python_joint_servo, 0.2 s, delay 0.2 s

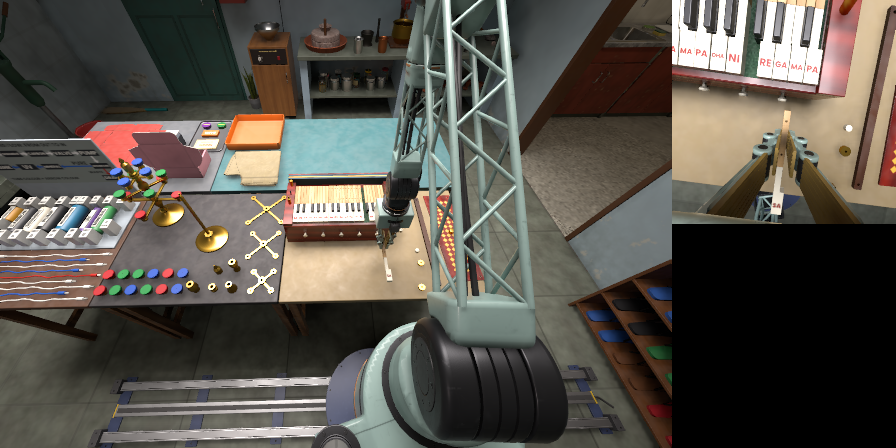R joints 18 57 136 0 -14 -2, 515 -156 118, 1 0 -100, -26 -96 0, 11. Torso joints 341. Base. Camera 50 189 1000, 56 -17 -81, -28 -96 0
arm.servo_j([0.311, 0.996, 2.375, -0.002, -0.237, -0.043])
arm.gripper.move(0.011)
torso.move(0.341)
base.move(0.000, 0.000, 0.000)

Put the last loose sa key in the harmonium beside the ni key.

arm.servo_j([0.285, 0.844, 2.310, 0.005, -0.011, -0.024])
arm.gripper.move(0.000)
